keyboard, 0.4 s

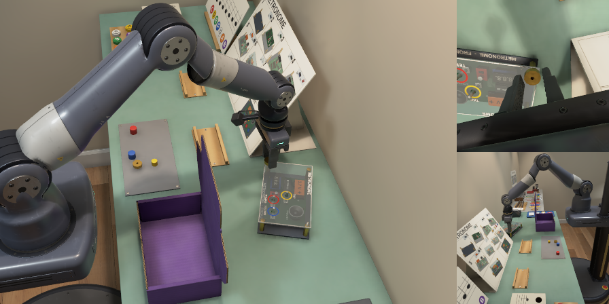R 130 985 944, 2 100 0, -30 1 95, 31. Base. Camera 1054, 2 71 70, 100 -3 0

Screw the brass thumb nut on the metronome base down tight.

> w1 x16
